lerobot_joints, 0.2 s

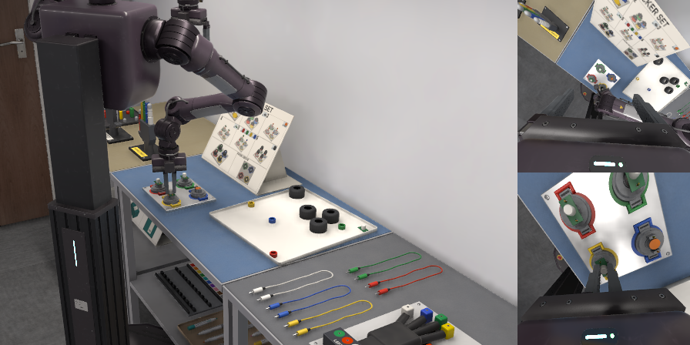R joints 46 27 -97 103 -70 -44 -53, 261 -57 56, 0 0 -100, 54 -84 0, 12. L joints 152 -5 -130 95 -36 58 -164, 440 -49 501, 0 0 -100, 0 -100 0, 110. Torso joints 857. Base. Camera -1491 -1171 971, 84 38 -38, 41 -91 0
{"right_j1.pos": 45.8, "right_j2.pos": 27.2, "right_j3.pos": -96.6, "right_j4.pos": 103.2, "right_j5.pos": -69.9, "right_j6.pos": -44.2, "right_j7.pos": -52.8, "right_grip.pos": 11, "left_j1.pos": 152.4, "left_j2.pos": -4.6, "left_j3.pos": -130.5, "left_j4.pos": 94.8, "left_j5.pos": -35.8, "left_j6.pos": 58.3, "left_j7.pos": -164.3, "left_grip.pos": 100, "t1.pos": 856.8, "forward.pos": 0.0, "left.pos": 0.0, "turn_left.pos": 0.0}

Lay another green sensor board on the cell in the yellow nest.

{"right_j1.pos": 45.8, "right_j2.pos": 27.3, "right_j3.pos": -96.7, "right_j4.pos": 103.2, "right_j5.pos": -69.7, "right_j6.pos": -44.2, "right_j7.pos": -52.9, "right_grip.pos": 20, "left_j1.pos": 152.4, "left_j2.pos": -4.6, "left_j3.pos": -130.4, "left_j4.pos": 94.8, "left_j5.pos": -35.8, "left_j6.pos": 58.3, "left_j7.pos": -164.3, "left_grip.pos": 100, "t1.pos": 856.8, "forward.pos": 0.0, "left.pos": -0.1, "turn_left.pos": 0.0}
